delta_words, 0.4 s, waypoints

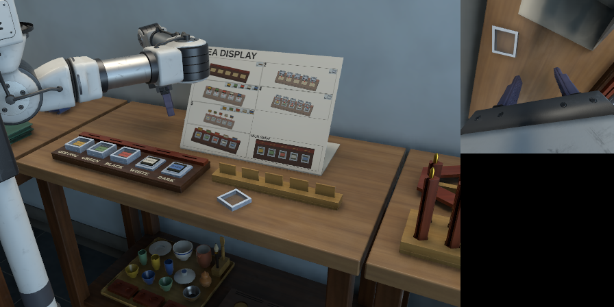R -208 501 1293, 14 99 2, 17 -1 -99, 66. Base. Camera 1377, -2 46 89, 100 4 0

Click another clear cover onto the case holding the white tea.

R right 60 down 21 away 68 cw 20 tipright 3 B500500500
